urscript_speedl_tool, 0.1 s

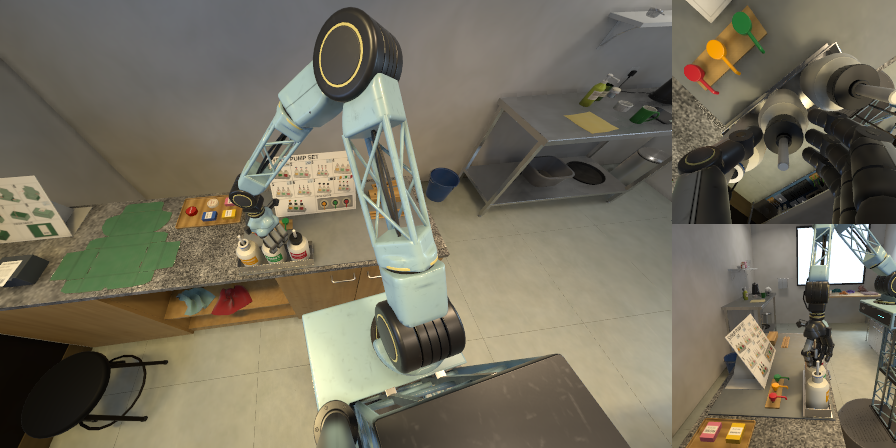R -268 769 472, 1 100 0, 84 -1 -55, 57, tips 0 -41 176, 30 39 178, 0 39 178, -30 39 178. Base. Camera 940, 0 81 58, 100 0 0

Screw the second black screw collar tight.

speedl(in_tool([0.002, -0.002, 0.001, 0.03, -0.02, -0.35]), a=5)
rq_move(160)
set_thumb([0.000, 0.000, 0.000])
set_index([0.000, 0.000, 0.000])
set_middle([0.000, 0.000, 0.000])
set_ring([0.000, 0.000, 0.000])
set_base([0.000, 0.000, 0.00])
